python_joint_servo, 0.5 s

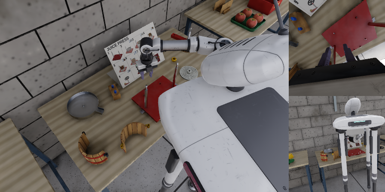R joints 54 105 -85 119 -75 87 -112, 652 48 942, 0 -1 -100, -4 -100 1, 40. Torso joints 601. Base. Camera -50 363 1806, 54 -23 -81, -39 -92 0
arm.servo_j([0.950, 1.834, -1.491, 2.085, -1.305, 1.522, -1.963])
arm.gripper.move(0.040)
torso.move(0.601)
base.move(0.000, 0.000, 0.000)

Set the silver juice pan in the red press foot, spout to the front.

arm.servo_j([0.514, 1.787, -1.633, 1.844, -1.385, 1.463, -1.772])
